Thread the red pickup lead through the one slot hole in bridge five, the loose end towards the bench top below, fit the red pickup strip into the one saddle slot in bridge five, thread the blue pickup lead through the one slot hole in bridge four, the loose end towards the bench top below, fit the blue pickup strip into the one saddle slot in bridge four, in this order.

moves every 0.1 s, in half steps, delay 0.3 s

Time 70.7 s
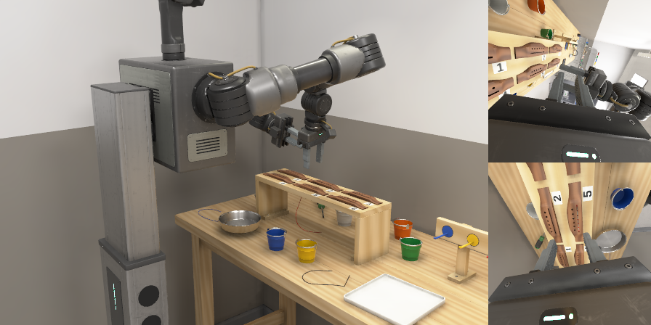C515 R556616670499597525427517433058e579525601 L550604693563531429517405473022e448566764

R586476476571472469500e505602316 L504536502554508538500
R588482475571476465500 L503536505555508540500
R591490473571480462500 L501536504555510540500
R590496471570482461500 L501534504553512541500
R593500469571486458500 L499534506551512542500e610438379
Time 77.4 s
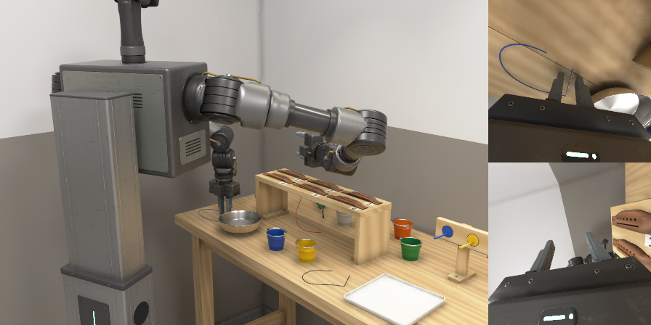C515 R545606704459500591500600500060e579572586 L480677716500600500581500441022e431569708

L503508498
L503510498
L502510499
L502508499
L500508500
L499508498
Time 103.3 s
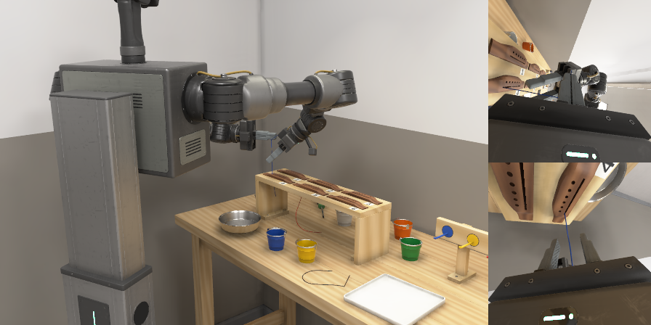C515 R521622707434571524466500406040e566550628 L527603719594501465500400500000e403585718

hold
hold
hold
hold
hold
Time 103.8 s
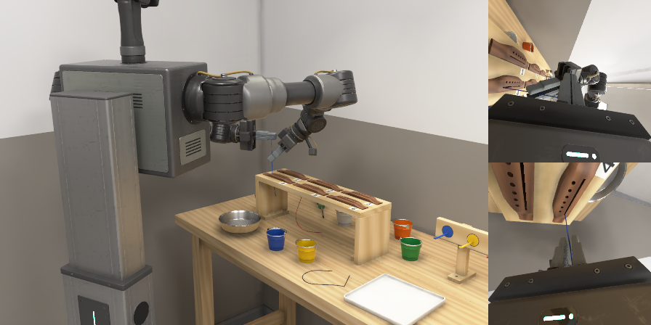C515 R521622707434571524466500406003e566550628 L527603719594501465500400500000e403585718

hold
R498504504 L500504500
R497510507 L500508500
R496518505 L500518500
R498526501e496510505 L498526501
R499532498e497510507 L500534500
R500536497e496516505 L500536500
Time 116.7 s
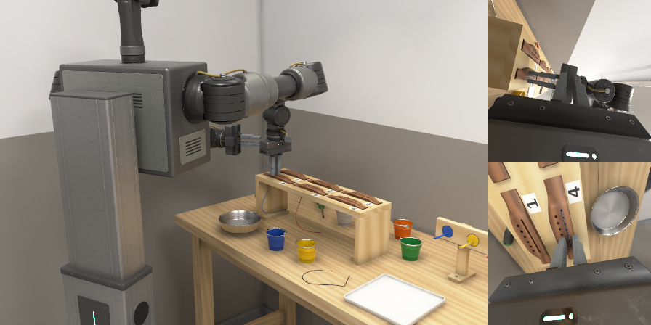C515 R525635704497600504420500440012e548545648 L513608724594500465500400500012e391587721

R506432491500500500540e510436486
R515410482502500499540
R524418468500500500531e528430463
R536428458e534432454
R547434448
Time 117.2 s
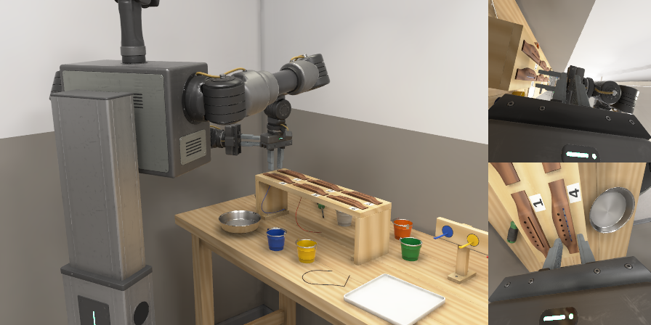C515 R526627703497600504420500440036e548540647 L514609725594500465500400500012e391587721

R551440440
R547444442e537446438
R531462461e519454457
R512482482
hold
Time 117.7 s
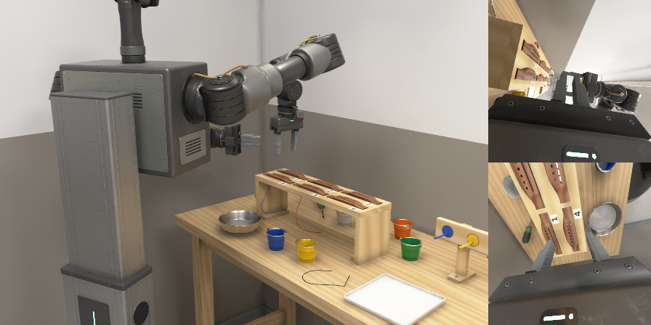C515 R535611692497600505420500440060e557525636 L514609725594500465500400500012e391587721

hold
hold
hold
hold
hold
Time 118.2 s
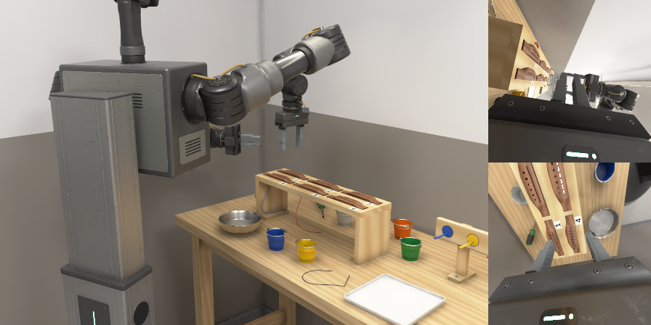C515 R538607689497600504420500440060e559519630 L513609725594500465500400500012e390587721

hold
hold
hold
hold
hold
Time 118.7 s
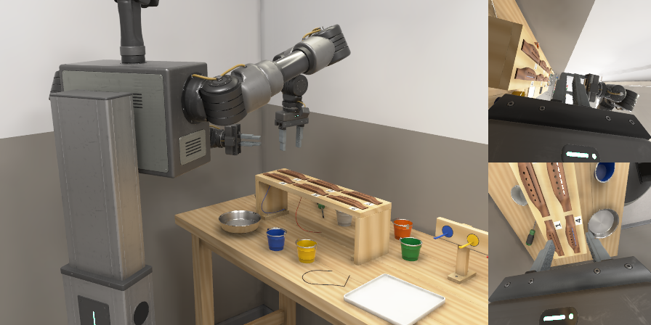C515 R538607689497600504420500440060e559519630 L513608724594500465500400500012e391587721

R500500500
hold
hold
hold
hold
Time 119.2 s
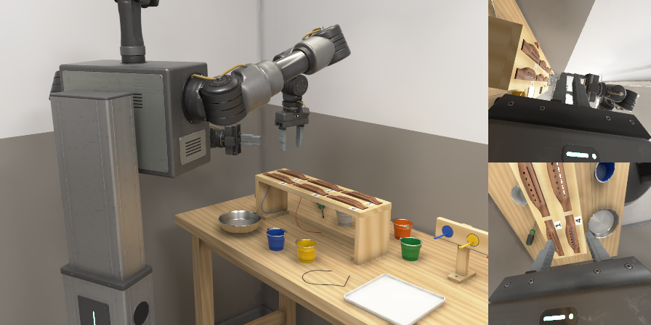C515 R538608689497600504420500440060e559519630 L513608724594500465500400500012e391587721

hold
hold
hold
hold
hold
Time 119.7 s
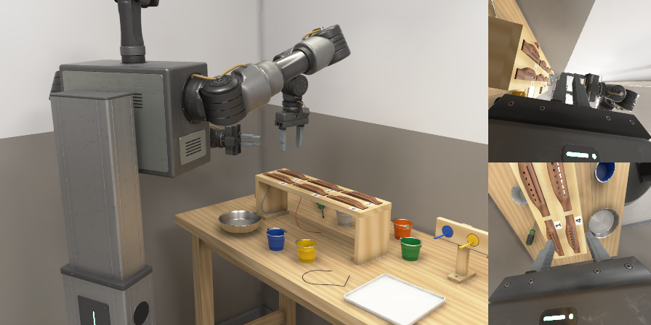C515 R538608689497600504420500440060e559520630 L513609724594500465500400500012e391587721

done
